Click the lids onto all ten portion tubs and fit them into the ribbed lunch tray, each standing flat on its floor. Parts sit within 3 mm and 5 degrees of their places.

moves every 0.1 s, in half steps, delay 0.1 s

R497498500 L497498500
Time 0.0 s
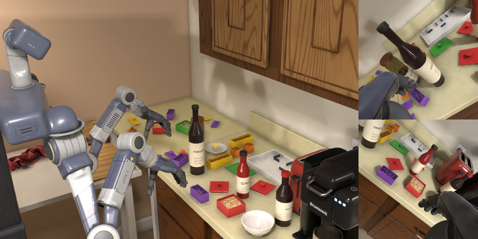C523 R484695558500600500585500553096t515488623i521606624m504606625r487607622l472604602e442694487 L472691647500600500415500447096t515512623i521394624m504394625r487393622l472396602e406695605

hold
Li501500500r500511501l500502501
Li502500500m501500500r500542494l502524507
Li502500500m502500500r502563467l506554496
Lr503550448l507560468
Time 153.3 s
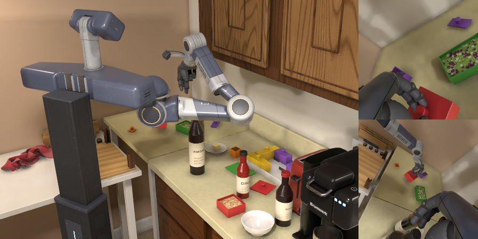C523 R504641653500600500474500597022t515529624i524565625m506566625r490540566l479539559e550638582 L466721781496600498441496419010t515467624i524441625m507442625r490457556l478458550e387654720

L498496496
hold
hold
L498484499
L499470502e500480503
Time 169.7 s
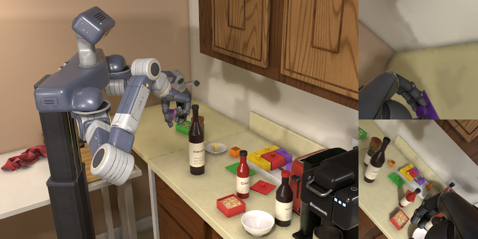C523 R495641571500600500573500569022t515529624i524565625m506566625r490540566l479539559e454638496 L501723818500600499474499403012t515467624i524439626m506439625r490458556l478458551e434654745

L420484537500494500500
L435488528500496500500e472492501
L454498517500496500500
L470502509
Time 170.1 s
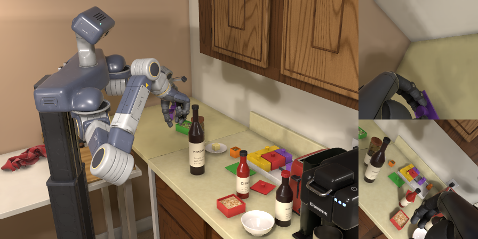C523 R495641571500600500573500569022t515529624i524565625m506566625r490540566l479539559e454638496 L484720826500600498479498402012t515467624i524439626m506439625r490458556l478458551e426653745

L485502503500498500500
hold
hold
L495512496498502499500
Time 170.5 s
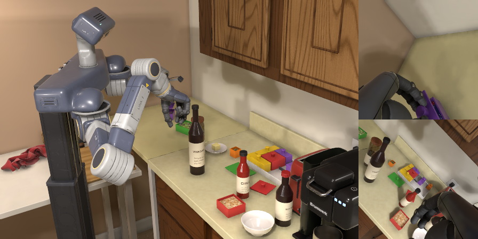C523 R495641571500600500573500569022t515529624i524565625m506566625r490540566l479539559e454638496 L480721828500600498480498402012t515467624i524439626m506439625r490458556l478458551e424653745

L494524495496504499500
L495526496
L498522499500502500500
L498514499
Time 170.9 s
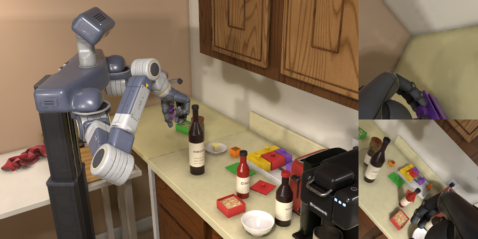C523 R495641571500600500573500569022t515529624i524565625m506566625r490540566l479539559e454638496 L480725828500600496478496402012t515467624i524439626m506439625r490458556l478458551e425656744

L497508498
L497506498
L498508499
L500508497
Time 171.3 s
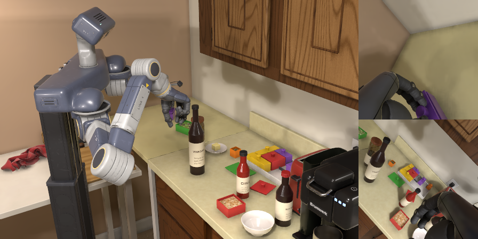C523 R495641571500600500573500569022t515529624i524565625m506566625r490540566l479539559e454638496 L480728828500600496478496403012t515467624i524439626m506439625r490458556l478458551e426658744

L498508499
hold
hold
hold
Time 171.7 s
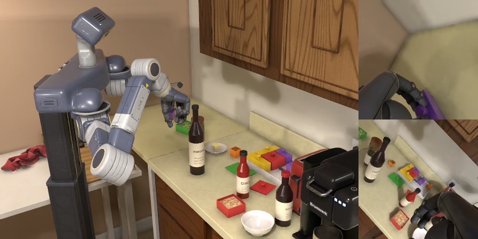C523 R495641571500600500573500569022t515529624i524565625m506566625r490540566l479539559e454638496 L480730828500600496478496403011t515466624i524440625m506439625r490458556l478458551e427658744

L498508499
L498516499
L497520498
L498524496
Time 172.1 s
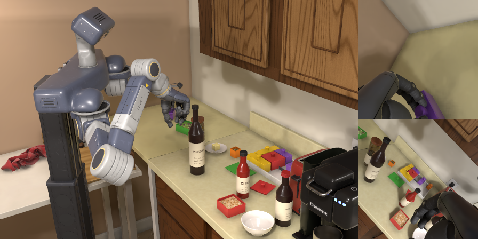C523 R494641571500600500573500569022t515529624i524565625m506566625r490540566l479539559e454638496 L480730828500600497478497403010t514466624i524441625m506441625r490458556l478458551e427659744

L498528496
hold
L497530498
L497528498
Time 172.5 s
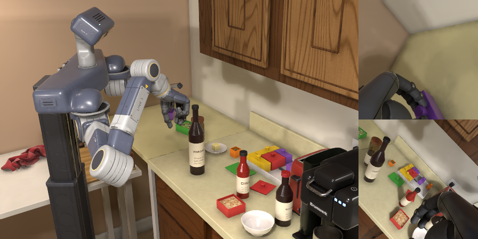C523 R494641570500600500573500569022t515529624i524565625m506566625r490540566l479539559e454639496 L480730828501600498478498402010t514466624i524441625m506441625r490458556l478458551e428659743

L498518496
L497510498
L497500498
L495488496
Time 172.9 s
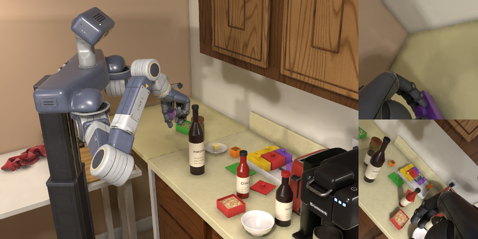C523 R495641571500600500573500569022t515529624i524565625m506566625r490540566l479539559e454639496 L480730828500600497478497403010t514467624i524441625m506441625r490458556l478458551e427659743

L497476498e495484503
L497468498e493478505
L498464496
L498466496
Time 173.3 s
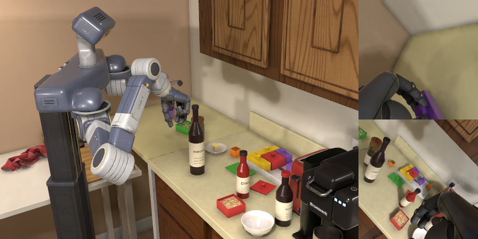C523 R495641571500600500573500569022t515529624i524565625m506566625r490540566l479539559e454638496 L480726828500600496478496403010t514466624i524441625m506440625r490458556l478458551e426656744

L497472498
L497480500
hold
hold
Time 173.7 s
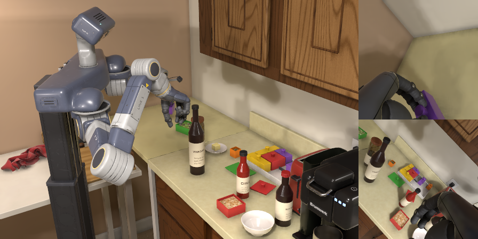C523 R495641571500600500573500569022t515529624i524565625m506566625r490540566l479539559e454638496 L480721828500600496478496403010t514466624i524441625m506440625r490458556l478458551e424654744

hold
hold
L498486496
L498474496
L500460497
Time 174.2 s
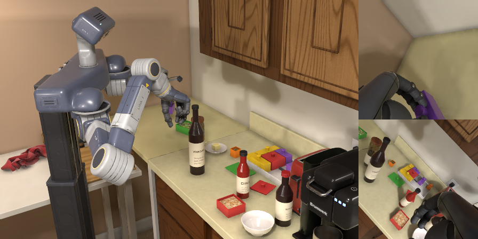C523 R495641571500600500573500569022t515529624i524565625m506566625r490540566l479539559e454638496 L480720828500600496478496403010t514466624i524441625m506440625r490458556l478458551e424653745

L505452497500498500500
L523450487500494500500
L539452480500490500500e518464506
L542460479500490500500
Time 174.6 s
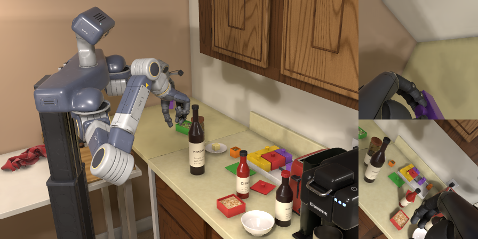C523 R495641571500600500573500569022t515529624i524565625m506566625r490540566l479539559e454638496 L482711827500600496480496402010t514466624i524441625m506440625r490458556l478458551e423649745

L535468482500492500500
L525476487500494500500
L516484490500496500500
L505490494
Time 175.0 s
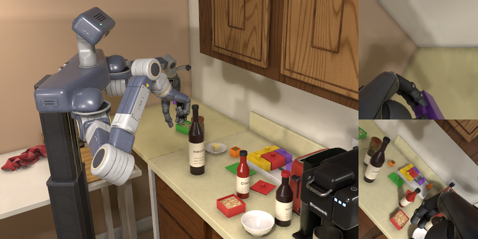C523 R495641571500600500573500569022t515529624i524565625m506566625r490540566l479539559e454638496 L491704823500600496486496401010t514466624i524441625m506440625r490458556l478458551e428644746

hold
hold
hold
B501498500
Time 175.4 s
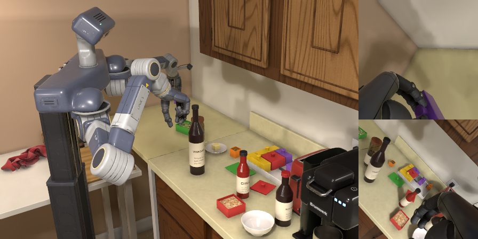C523 R495641571500600500573500569022t515529624i524565625m506566625r490540566l479539559e454638496 L492703823500600496487496401010t514466624i524441625m506440625r490458556l478458551e428643746

B504493501
Lt502490497i498506498m500505498r499499500 B508486502
L501494493 B512478504
B517470505
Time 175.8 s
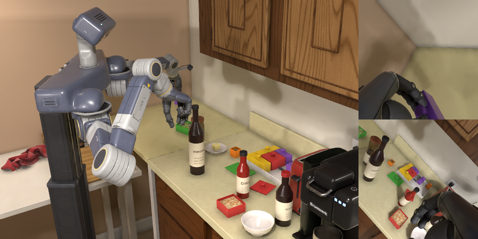C523 R497641568501600499572500569022t515529624i524565625m506566625r490540566l479539559e456639493 L493704819500600496488496401010t515466624i524441625m506440625r490458556l478458551e429643743

B521464506
B524458507
B526453508
B528449509
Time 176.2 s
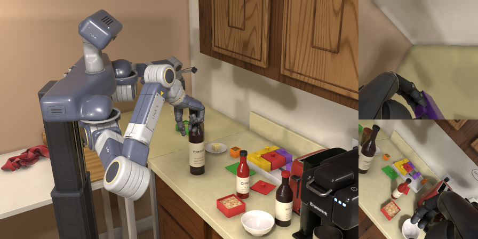C523 R507641551500600500571500570022t515529624i524565625m506566625r490540566l479539559e466639478 L498703803500600496489496401010t515466624i523440625m507441625r490457556l478458551e435643728

B531446510
Lt500490497 B533443510
B533441510
B533440510
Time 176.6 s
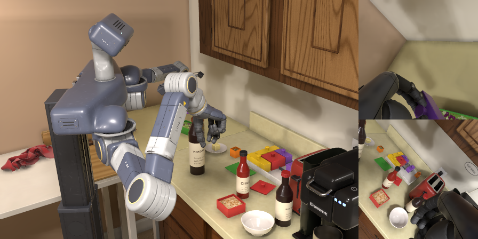C523 R522641529500600500569500573022t515529624i524565625m506566625r490540566l479539559e483639455 L505704780500600496492496400010t515466624i523440625m507441625r490457556l478458551e445643704

B534441510
B533442510
B531445510
B529448509
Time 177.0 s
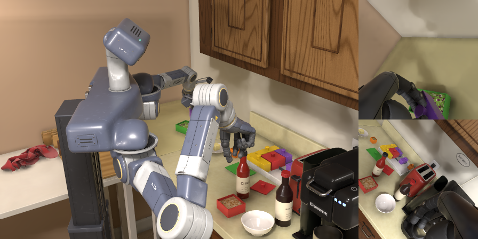C523 R538641506500600500567500575022t515529624i524565625m506566625r490540566l479539559e502638431 L514703756500600496496496400010t515466624i523440625m507441625r490457556l478458551e456643678

B527452508
B524457507
B521463506
B518469505
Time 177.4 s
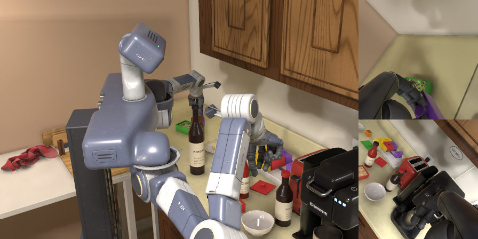C523 R552641487500600500565500576022t515529624i524565625m506566625r490540566l479539559e518638411 L521703737500600497498497400010t515466624i523440625m507441625r490457556l478458551e465643657

B514476505
B509484503
B505491501
hold
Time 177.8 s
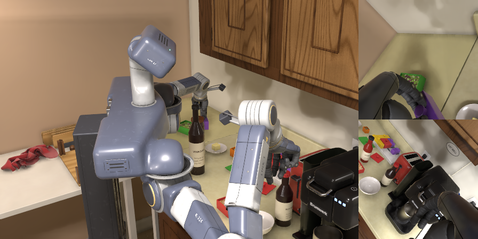C523 R558641479500600500564500577022t515529624i524565625m506566625r490540566l479539559e526638401 L525703728500600497499497400010t515466624i523440625m507441625r490457556l478458551e470643646

hold
Lt499490497i500506498
hold
hold
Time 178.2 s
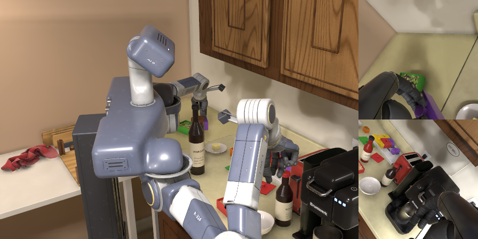C523 R558641480501600500564500577022t515529624i524565625m506566625r490540566l479539559e527638400 L524704729501600496499496400010t514466624i524441625m507441625r490457556l478458551e471643645

hold
hold
hold
hold
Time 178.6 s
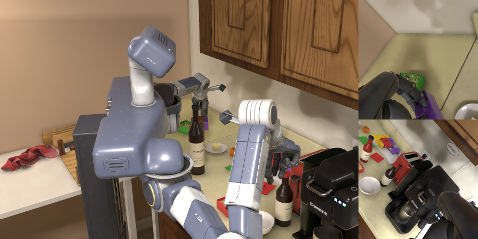C523 R558641479500600500564500577022t515529624i524565625m506566625r490540566l479539559e527639400 L525703729500600496499496400010t513466624i524441625m507440625r490457556l478458551e471643645

Lt502490497
hold
L507494488500502500500
L516490477500506500500
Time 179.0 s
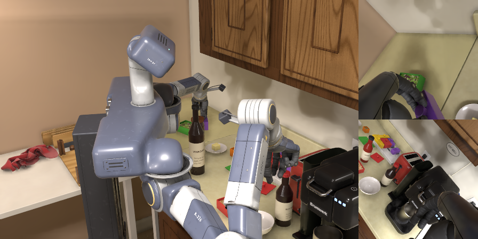C523 R558641480500600500564500577022t515529624i524565625m506566625r490540566l479539559e527638400 L525704729500600496499496400010t514466624i524441625m507441625r490457556l478458551e471643645

R498500496 L527486465500510500500
L537484453500512500500
L548482439501514498500
L558482429501518498500e491488498
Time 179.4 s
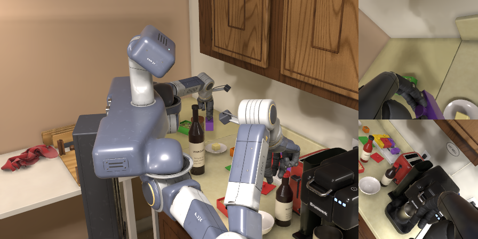C523 R558641480500600500564500577022t515529624i524565625m506566625r490540566l479539559e527639400 L532701720500600496491497400010t514466624i524441625m507441625r490457556l478458551e469642645

L563486423500520500500e500486500
L563492420500520500500e504490501
L564498418500520500500e513496503
L563504420500520500500e518500504
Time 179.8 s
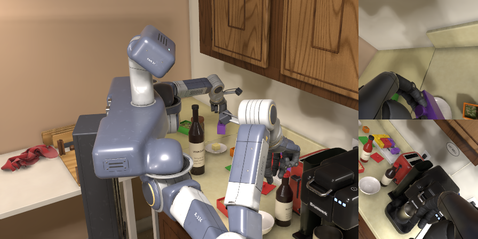C523 R558641480500600500564500577022t515529624i524565625m506566625r490540566l479539559e527639400 L547699704500600498476498403010t514466624i524441625m507441625r490457556l478458551e468640645

L563510420498522499500e522500504
L563512423498522499500
L570512427501520498500
L573514433501520498500
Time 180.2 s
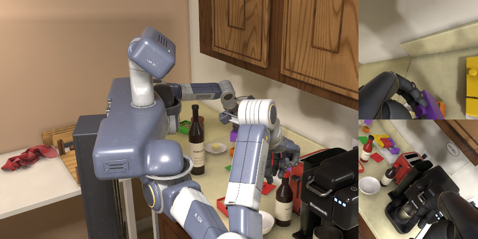C523 R558641480500600500564500577022t515529624i524565625m506566625r490540566l479539559e527639401 L562702687500600498461498408010t514466624i524441625m507441625r490457556l478458551e473640646

L578516439500522500500e556508503
L582516447501524498500t502490497i498506498e563510501
L583516456500526497500e565516498
L584514464498526499500e571514494
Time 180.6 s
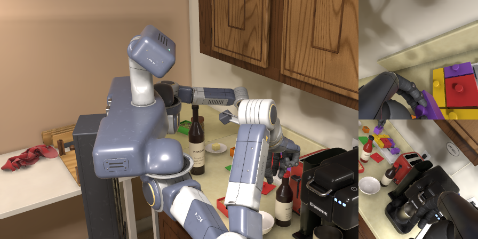C523 R558641480500600500564500577022t515529624i524565625m506566625r490540566l479539559e527638400 L580706674500600498445498416010t514466624i524441625m507441625r490457556l478458551e485643647

L585510470501528498500e566512491
L581510475501530498500e568516487
L577508479501532498500e565514485
L575508482502534497500e565516482
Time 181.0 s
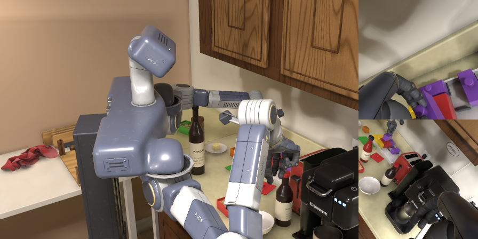C523 R558641480500600500564500577022t515529624i524565625m506566625r490540566l479539559e527638400 L599709668499600498428498430010t515466624i524441625m507441625r490457556l478458551e500646645

L565510485501530496500
L551512489500524497500
L535514494501518498500
L521516496501512498500
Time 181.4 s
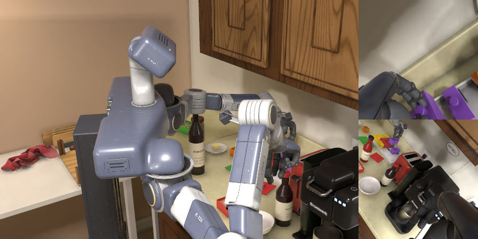C523 R558641479500600500564500577022t515529624i524565625m506566625r490540566l479539559e527638400 L613712666500600498415499447010t515466624i524441625m507441625r490457556l478458551e512650641

L508510496
L501502498
hold
hold
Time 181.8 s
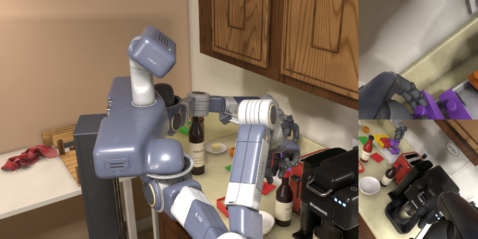C523 R558641480500600500564500577022t515529624i524565625m506566625r490540566l479539559e527638400 L615714666501600499413500450010t515466624i524441625m507441625r490457556l478458551e515652639

L498498496500506500500
L498502496500512500500
L498510496500510500500
L497516498500506500500
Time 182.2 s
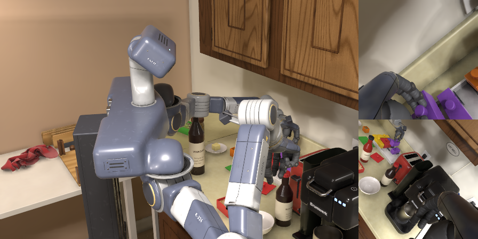C523 R558641479500600500564500577022t515529624i524565625m506566625r490540566l479539559e527638400 L615715665500600498411500455010t515466624i524441625m507441625r490457556l478458551e515653639

L497520498
L498522499499500502500
L500524497498500503500
L501524498499500504500
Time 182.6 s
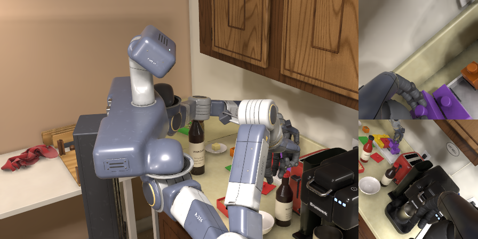C523 R558641480500600500564500577022t515529624i524565625m506566625r490540566l479539559e527638400 L615720665499600498410498457010t515466624i524441625m507441625r490457556l478458551e516656638

L500520500
L498514499500500500500
L498508499
L500502500
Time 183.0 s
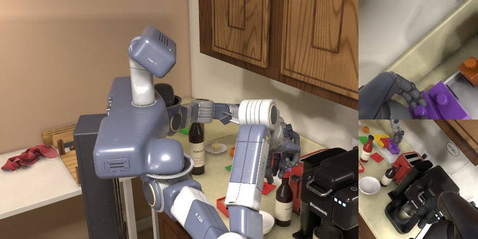C523 R558641479500600500564500577022t515529624i524565625m506566625r490540566l479539559e527638400 L616725665498600497410497457010t515466624i524441625m507441625r490457556l478458551e518658636

L500500500
L502502501
L500504500
L497506498501500498500e503498500
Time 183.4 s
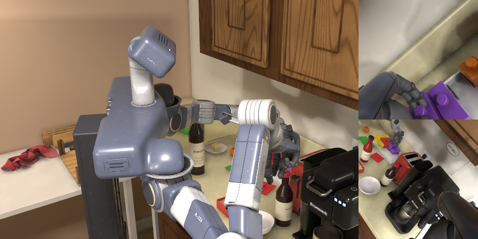C523 R558641479500600500564500577022t515529624i524565625m506566625r490540566l479539559e527638400 L616726666498600497410497457010t515467624i524441625m507441625r490457556l478458551e519659635

L495508496502500497500
L494506498502500497500
L494504498
L494504498
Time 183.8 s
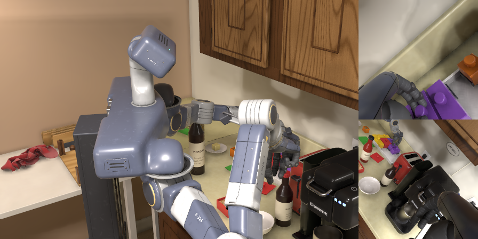C523 R558641480500600500564500577022t515529624i524565625m506566625r490540566l479539559e527639400 L616728665499600499410499457010t515466624i524441625m507441625r490457556l478458551e518659635

L497504498
L497504498
L497502498
hold
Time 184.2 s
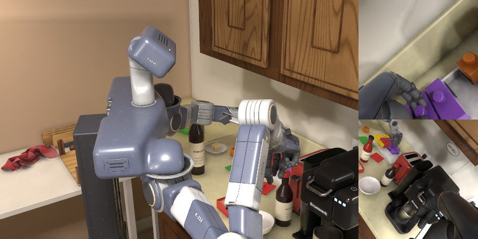C523 R558641479500600500564500577022t515529624i524565625m506566625r490540566l479539559e527638400 L616729665500600499410499457010t515466624i524441625m507441625r490457556l478458551e518660635

hold
Lt501492498i499504499
Lt500497499i500502499m500502499
Lt500501500i500499500m500499500
Lt500502500i500498500m500498500
Lt500503500i500497500m500497500
L498502499t500504500i500496500m500496500
hold
Lt500504500
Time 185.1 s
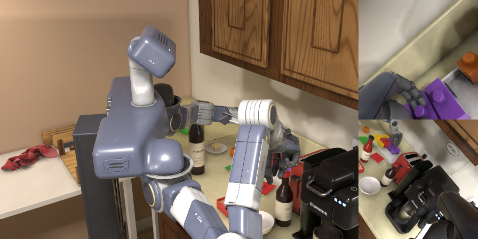C523 R558641479500600500564500577022t515529624i524565625m506566625r490540566l479539559e527639400 L616729665499600499410499457016t514469624i524438625m507437624r490457556l478458551e518660635

L498500499i500497501
L497492498m500498501
L497480498t501502501i500497501
L497464500500498500500t501500500i500499500m500499500r500501502l500501501
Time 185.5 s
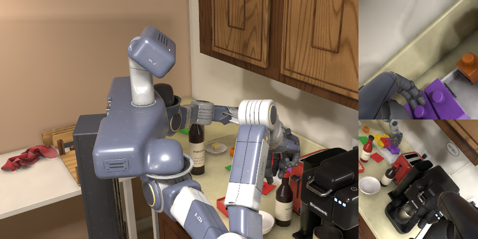C523 R558641479500600500564500577022t515529624i524565625m506566625r490540566l479539559e527639400 L616728665499600498410499457022t514472624i524435625m507435625r490457556l478458551e518660635

L497454498500494500500r500501504l500500503
L492446491501484498500t500499500l501502505
L484444485500472500500r500501506l500501503e485458516
L468448483500468500500l501502504e477454520
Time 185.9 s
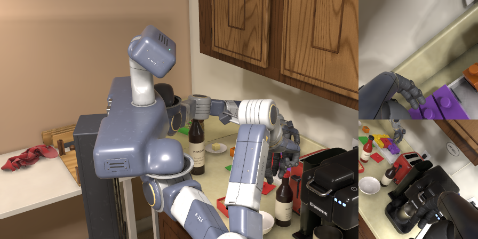C523 R558641480500600500564500577022t515529624i524565625m506566625r490540566l479539559e527638400 L615718664500600499414499449022t515472624i524435625m507435625r490458560l478460555e516655638

L451456482500468500500r500501505e463460522
L431470481500470500500r500500502l501501503e452470523
L418482481500472500500r500500502
L412494482500472500500
